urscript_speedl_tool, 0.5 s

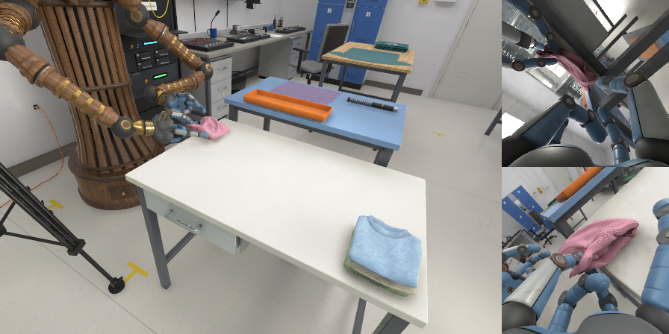R -225 515 1022, 78 24 57, -7 95 -31, 1, tips 0 -14 181, 139 0 161, 0 6 175, 26 0 113. L -234 506 1154, 86 14 -49, -12 99 7, 73, tips 0 44 179, -26 0 114, 0 -49 179, -52 0 179. Base. Camera 1231, 4 57 82, 100 -6 0

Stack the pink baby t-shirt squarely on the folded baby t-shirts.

speedl(in_tool([0.000, 0.000, 0.000, 0.00, 0.00, 0.00]), a=5) # right
rq_move(255) # right
set_thumb([0.000, 0.000, 0.000]) # right
set_index([0.000, 0.000, 0.000]) # right
set_middle([0.000, 0.000, 0.000]) # right
set_ring([0.000, 0.000, 0.000]) # right
speedl(in_tool([0.002, 0.009, 0.023, 0.00, 0.00, 0.00]), a=5) # left
rq_move(129) # left
set_thumb([0.000, 0.035, 0.000]) # left
set_index([0.000, 0.000, 0.000]) # left
set_middle([0.000, 0.000, 0.000]) # left
set_ring([0.000, 0.000, 0.000]) # left
set_base([0.000, 0.000, 0.000])
